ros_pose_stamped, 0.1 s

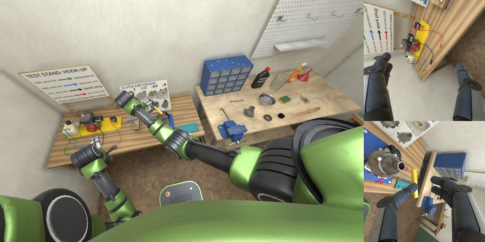R 643 72 1187, 51 -63 -59, 37 -45 81, 26, tips 0 -22 145, 12 21 146, -12 21 146. L 426 386 1147, 69 33 -65, -58 -28 -76, 126, tips 0 75 145, 12 -74 147, -12 -74 147. Base. Head -12 58. Camera 101 -11 1834, 52 -11 -85, -21 -98 0
right_pose: {position: {x: 0.6428, y: 0.0719, z: 1.1875}, orientation: {x: 0.839, y: 0.299, z: 0.151, w: 0.429}}
right_gripper: {position: 0.0256}
right_thumb: {thumb_x: 0.0000, thumb_y: -0.0218, thumb_z: 0.1450}
right_index: {index_x: 0.0115, index_y: 0.0209, index_z: 0.1465}
right_middle: {middle_x: -0.0115, middle_y: 0.0208, middle_z: 0.1463}
left_pose: {position: {x: 0.4256, y: 0.3863, z: 1.1470}, orientation: {x: -0.768, y: 0.483, z: -0.225, w: 0.355}}
left_gripper: {position: 0.1261}
left_thumb: {thumb_x: 0.0000, thumb_y: 0.0752, thumb_z: 0.1454}
left_index: {index_x: 0.0115, index_y: -0.0741, index_z: 0.1465}
left_middle: {middle_x: -0.0115, middle_y: -0.0741, middle_z: 0.1465}
base: {forward: 0.0000, left: 0.0000, turn_left: 0.000}
head: {pan: -0.208, tilt: 1.014}

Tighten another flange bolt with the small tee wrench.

right_pose: {position: {x: 0.6340, y: 0.0673, z: 1.1937}, orientation: {x: 0.761, y: 0.463, z: 0.233, w: 0.389}}
right_gripper: {position: 0.0254}
right_thumb: {thumb_x: 0.0000, thumb_y: -0.0216, thumb_z: 0.1450}
right_index: {index_x: 0.0115, index_y: 0.0205, index_z: 0.1464}
right_middle: {middle_x: -0.0115, middle_y: 0.0209, middle_z: 0.1462}
left_pose: {position: {x: 0.4255, y: 0.3860, z: 1.1472}, orientation: {x: -0.768, y: 0.483, z: -0.225, w: 0.355}}
base: {forward: 0.0000, left: -0.0001, turn_left: 0.000}
